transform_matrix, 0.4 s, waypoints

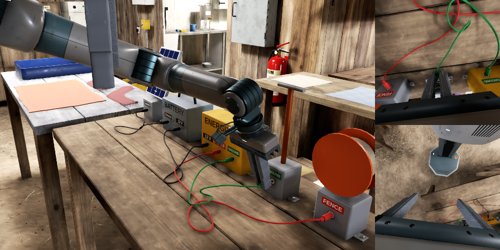R 356 -67 417, 0 0 -100, 0 100 0, 128. L 708 201 54, 31 14 -94, -42 91 0, 12. Base. Camera 398 -544 505, 14 93 -35, 99 -15 0
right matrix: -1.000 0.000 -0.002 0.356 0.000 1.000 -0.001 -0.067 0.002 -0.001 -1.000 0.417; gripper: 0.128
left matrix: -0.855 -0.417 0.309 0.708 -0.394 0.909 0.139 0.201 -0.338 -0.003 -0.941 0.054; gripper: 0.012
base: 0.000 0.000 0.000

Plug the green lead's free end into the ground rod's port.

left matrix: -0.855 -0.417 0.310 0.721 -0.393 0.909 0.139 0.208 -0.340 -0.003 -0.941 0.055; gripper: 0.000
